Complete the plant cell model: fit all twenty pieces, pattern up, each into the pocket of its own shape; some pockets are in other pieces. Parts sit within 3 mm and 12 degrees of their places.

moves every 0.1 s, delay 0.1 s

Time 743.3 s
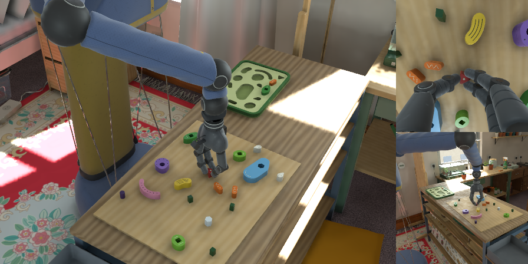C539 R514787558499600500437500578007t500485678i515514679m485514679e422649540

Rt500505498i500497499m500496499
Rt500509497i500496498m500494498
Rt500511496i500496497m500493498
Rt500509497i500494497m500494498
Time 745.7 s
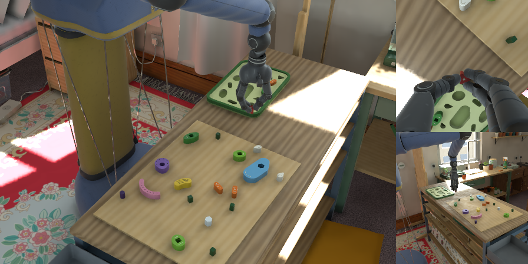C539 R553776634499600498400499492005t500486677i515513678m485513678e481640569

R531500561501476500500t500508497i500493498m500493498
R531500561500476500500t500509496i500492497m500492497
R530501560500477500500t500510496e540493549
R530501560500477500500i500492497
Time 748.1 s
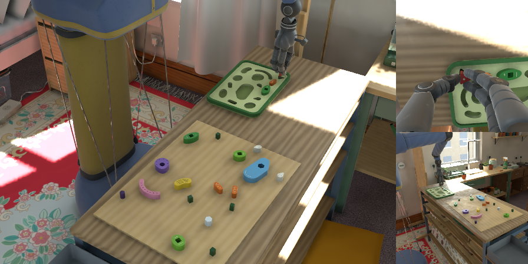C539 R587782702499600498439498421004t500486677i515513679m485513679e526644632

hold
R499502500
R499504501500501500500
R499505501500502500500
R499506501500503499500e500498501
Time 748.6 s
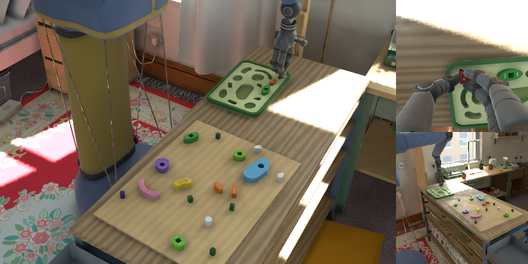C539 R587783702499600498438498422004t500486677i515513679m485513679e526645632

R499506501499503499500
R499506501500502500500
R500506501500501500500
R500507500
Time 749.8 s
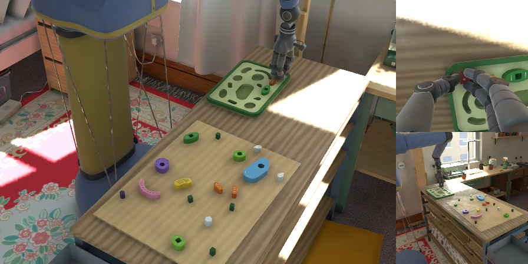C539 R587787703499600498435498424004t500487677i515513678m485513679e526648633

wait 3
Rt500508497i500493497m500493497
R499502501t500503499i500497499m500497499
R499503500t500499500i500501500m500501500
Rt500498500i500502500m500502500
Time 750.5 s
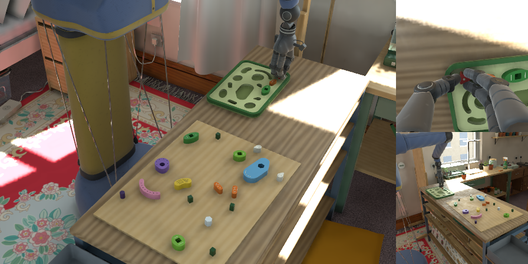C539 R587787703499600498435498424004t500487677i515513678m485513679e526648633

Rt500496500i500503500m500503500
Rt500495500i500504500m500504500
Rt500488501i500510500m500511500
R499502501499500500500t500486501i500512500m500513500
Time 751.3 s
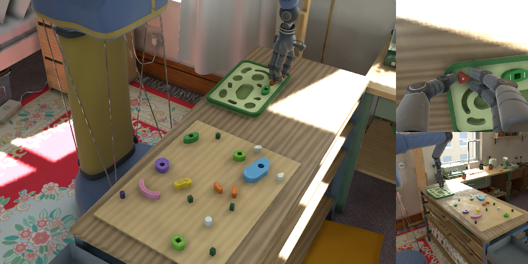C539 R587787702499600497435498424029t500476675i515527678m485528678e526648633

R501500502t500503500i500496499m500497499
R501494502t500507499i500494498m500495498
R500486501t500507498i500494498m500494498
R494481495500501500500t500497502i500501501m500500501
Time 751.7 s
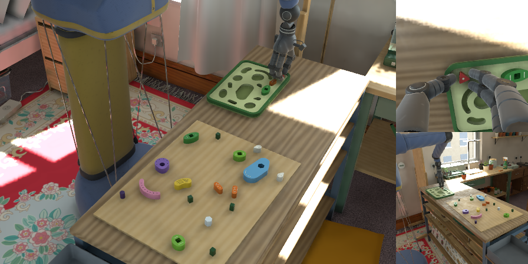C539 R587786702499600497435498424024t500477675i515523678m485524677e526647633

R488480487500502500500t500494502
R481484476500506500500i500504501
R474490467500510500500
R468496459500517501500
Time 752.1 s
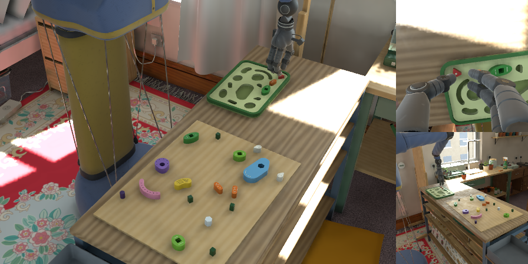C539 R583778697500600497432498427026t500475676i515523678m485524678e523641625

R464500455500524501500
R462501452500529501500e468498446
R459501449500532501500
R459500448500533501500
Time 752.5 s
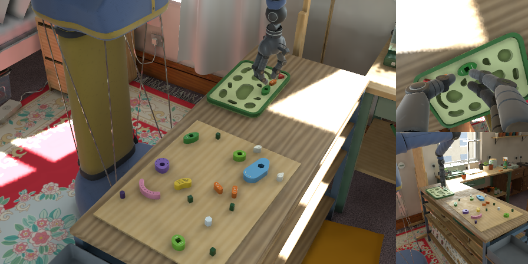C539 R569777678499600498412498453027t500474676i515524678m485524678e512641604

R458501448500533501500
R459501448499534501500e455500451
R459502447499534501500e451499452
R460501449499533501500e449499455
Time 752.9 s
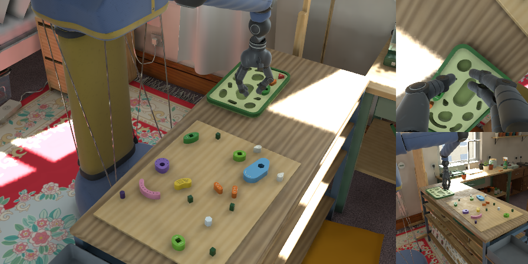C539 R551777654498600499400498501027t500474676i515524678m485524678e493644580

R459501448499533501500e445501456
R459501448499533501500e442500459
R459501449499533501500e441499463
R459501449499533500500e438499466
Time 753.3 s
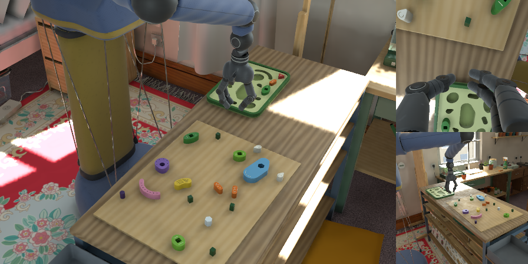C539 R534777631498600500413498549027t500474676i515524678m485524678e470645560

R459499447499534500500e432499467
R459500448499533501500e433500472
R459501449499533501500e433500476
R459501449499533500500e433499481
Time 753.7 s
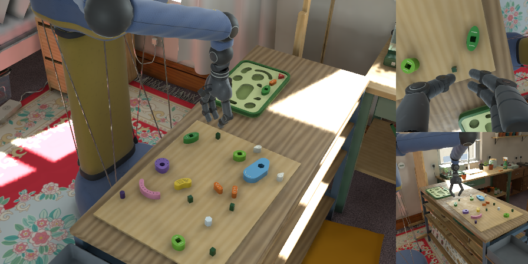C539 R517777608498600500447499585027t500474676i515524678m485524678e443647546

R459501449499533500500e431500484
R459500448499534500500e429502487
R460499449499533500500e432501491
R459500448499533500500e434501495
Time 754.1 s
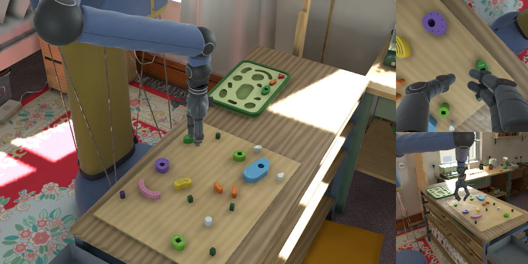C539 R500777585499600501494499600027t500474676i515524678m485524678e414649539

R459501448499533500500e435502498
R461501451499532500500e441503501
R463500454499530500500e446504503
R466500458499525500500e455503505
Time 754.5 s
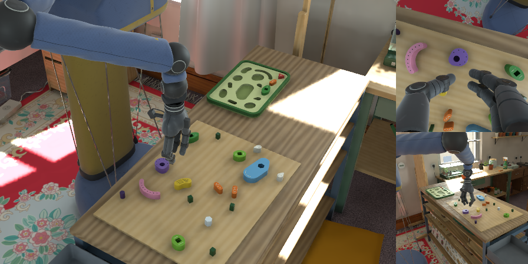C539 R483777562500600501542499591027t500474676i515524678m485524678e387651537

R469500463499519500500e462501506
R474500468499514500500
R478500472499509500500
R482502477499505501500
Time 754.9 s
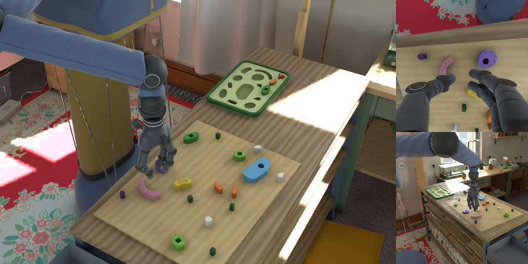C539 R470777545500600501567499574027t500474676i515524678m485524678e370653539

R485503482499503501500
R490505488
R494506494
R498505499
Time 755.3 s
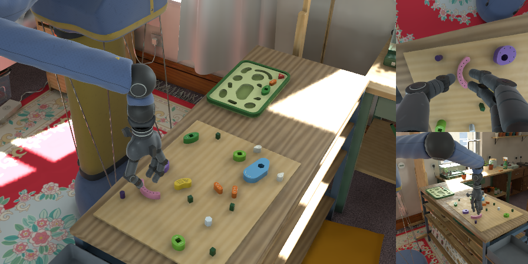C539 R464778536500600500571500570027t500474676i515524678m485524678e364654540

hold
R500501501
hold
hold
hold
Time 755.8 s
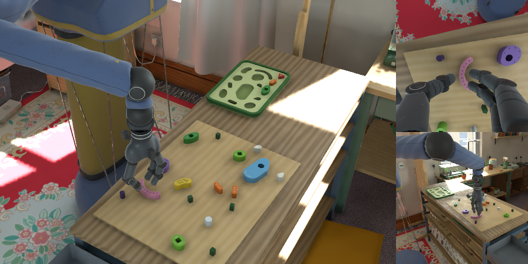C539 R463780536499600500571501570027t500474676i515524678m485524678e363655540

hold
R500500502
R501499502
hold
R500500502
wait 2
R500505501
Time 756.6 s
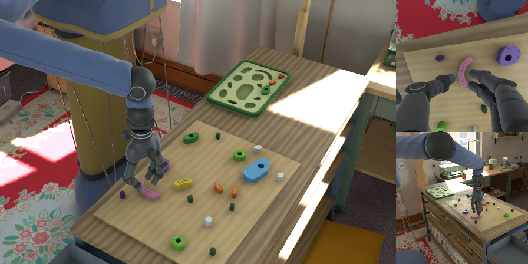C539 R463780536499600500571501570027t500474676i515524678m485524678e364655540

R500511501
R500514502
R500513502
R499510501
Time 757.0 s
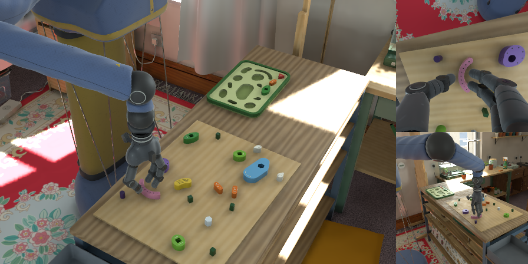C539 R463783536499600500571501570027t500474676i515524678m485524678e365656540

R499506501
R500503502
hold
hold
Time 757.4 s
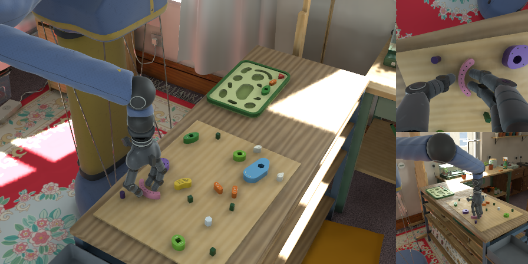C539 R463786536499600500571501570027t500474676i515524678m485524678e365658540

hold
Rt500505500i500495500m500495500
hold
Rt500505500m500495500
Rt500505500i500495500m500495500
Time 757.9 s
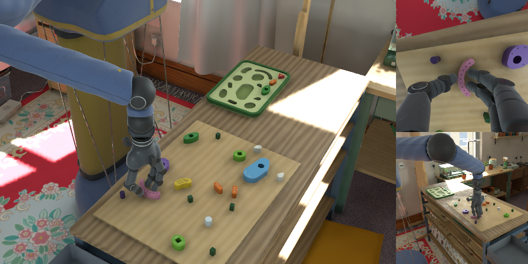C539 R463786536499600500571500570019t500478676i515521678m485520678e365658540

Rt500505500i500495500m500495500
Rt500502500i500495500m500494500
Rt500502499i500499499m500498499
Rt500506497i500497498m500496498
Rt500510496i500495497m500495497
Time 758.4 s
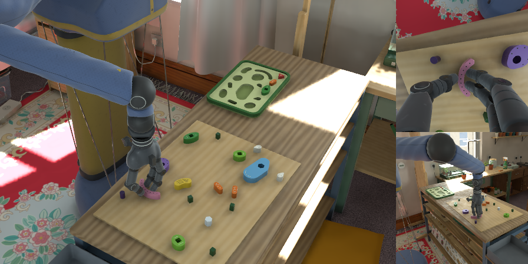C539 R463786536499600500571500570015t500480677i515517678m485517679e365658540

Ri500494498m500494498
Rm500493498
Ri500494498
hold
hold
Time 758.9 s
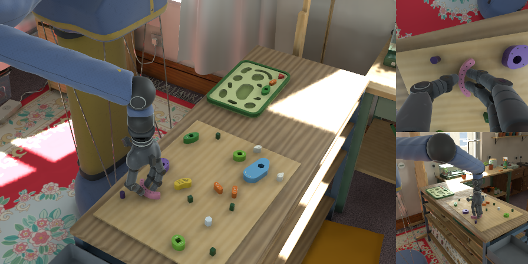C539 R463786536499600500571500570013t500482676i515518678m485517678e365658540

R500492501
R501483503500499500500
R506478511500498500500
R511479520500497500500e505488500
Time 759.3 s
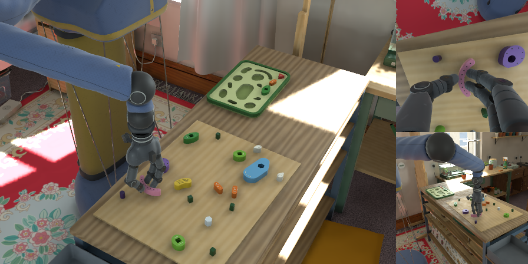C539 R464782537500600500571500571013t500482676i515518678m485517678e364657540

R520484531500493500500e516488497
R526491540500487500500e527491496
R533497550500479501500
R534501554500472501500
